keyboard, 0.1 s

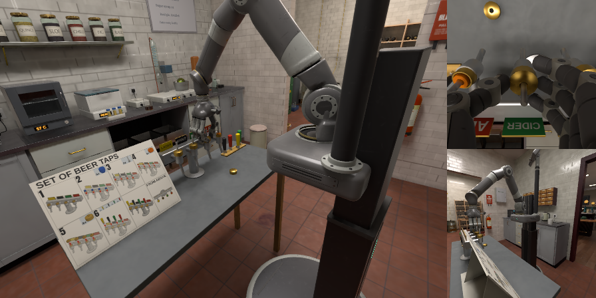R -106 374 984, 0 100 1, -69 0 -72, 35, tips 0 -27 175, 30 23 177, 0 31 178, -30 22 177. Base. Camera 1392, -3 42 91, 100 6 0

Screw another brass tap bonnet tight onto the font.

> d1 e12 x15
